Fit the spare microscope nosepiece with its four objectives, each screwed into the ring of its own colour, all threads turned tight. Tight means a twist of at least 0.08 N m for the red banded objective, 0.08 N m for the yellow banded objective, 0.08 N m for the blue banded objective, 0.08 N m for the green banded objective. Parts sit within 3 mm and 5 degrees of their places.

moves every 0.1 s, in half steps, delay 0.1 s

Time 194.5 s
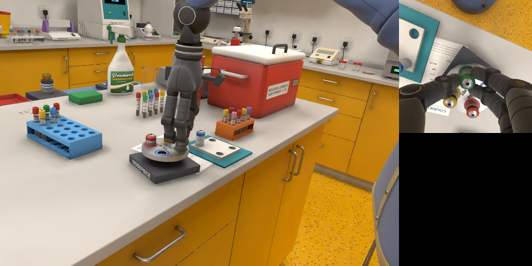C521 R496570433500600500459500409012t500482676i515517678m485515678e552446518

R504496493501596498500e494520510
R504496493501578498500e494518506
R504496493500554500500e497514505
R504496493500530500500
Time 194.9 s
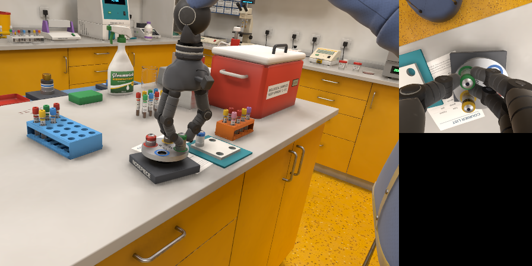C521 R496570433500600500413500451012t500482676i515517678m485515678e551450519

hold
hold
Rt500514494i500490496m500492497
R503492495500496500500t500506498i500495499m500497499
R503486495500484500500t500499500i500501500m500501500
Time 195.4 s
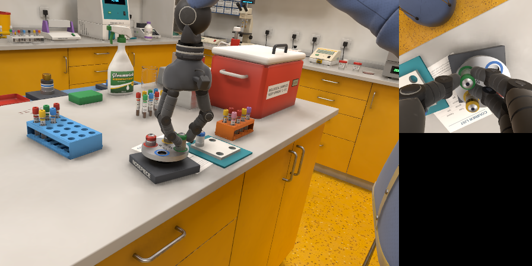C521 R496570433500600500409500459012t500482676i515517678m485516678e551450520

R501482494500466500500t500498500i500501500m500502500
R500482496500436500500t500497500i500502500m500502500e507482495
R499486497500412500500t500496499i500504499m500503499e508478493
R498490499500402500500t500495500i500505500m500505499e508482493
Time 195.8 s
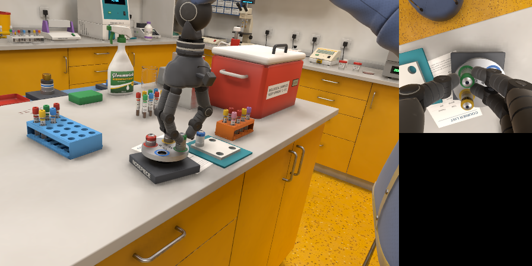C521 R496568433500600500422500438017t500479676i515519678m485519678e552448519

R498496499498404499500e506486494
R498498499498402499500i500503500m500504500
R499498497500402500500
R499498497500402500500e503484490
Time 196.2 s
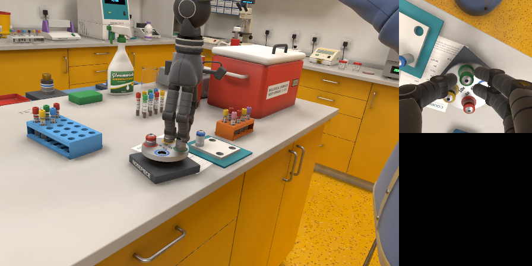C521 R495567433500600500483500401026t500475676i515523678m485524678e553444517

R499498497500404500500
R499496497499402502500e508482491
R498498495499402502500t500499500
R500498496500402500500
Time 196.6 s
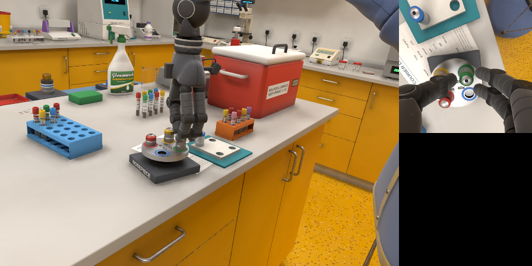C521 R495567433500600500553500415027t500475676i515524678m485524678e554440515

R498498495500402500500e503482486
R498496495500402500500
R501496494500404500500
R503498495500404500500e504482489
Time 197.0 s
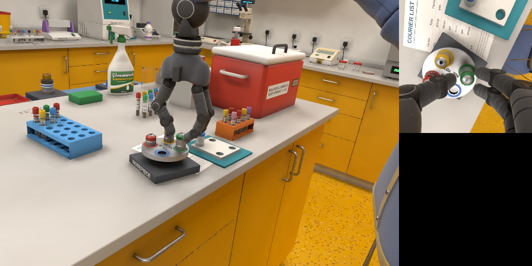C521 R495567432500600500596500472028t500474676i515524678m485524678e555435511

R502498497500404500500
R502496497498402499500e507482488
R503498495498402499500
R503498495499402502500e505482487
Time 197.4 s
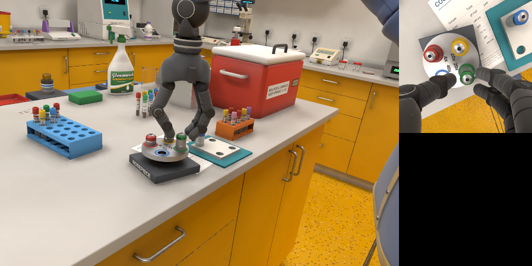C521 R495567432500600500590500543028t500474676i515524678m485524678e556431508

R503498495499402502500
R502496497500404500500e506482485
R502498497500404500500
R504498497498404499500e506482485
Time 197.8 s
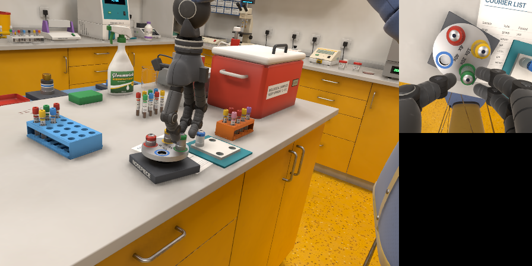C521 R495567431500600500539500592028t500474676i515524678m485524678e557426504

R505500498498402499500
R504502497500402500500
R503508499500418500500e501490487
R501510498500436500500e499494490
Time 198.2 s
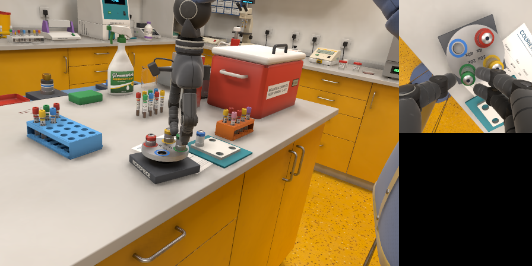C521 R496568431500600500468500595028t500474676i515524678m485524678e558422500

R503506499500462500500e497500496
R502502497500484500500
hold
hold
